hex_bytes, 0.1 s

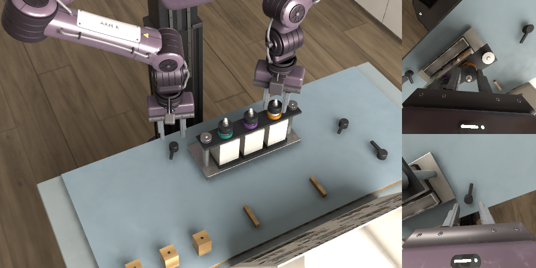R -79 1007 906, 0 100 0, -99 0 -14, 41. L 178 932 930, 0 100 0, 96 0 -27, 34. Base. Camera 1933, 0 74 67, 100 1 0

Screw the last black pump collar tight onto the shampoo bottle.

800800800800800800A0D7F98037F5819800A9ECB7800800800
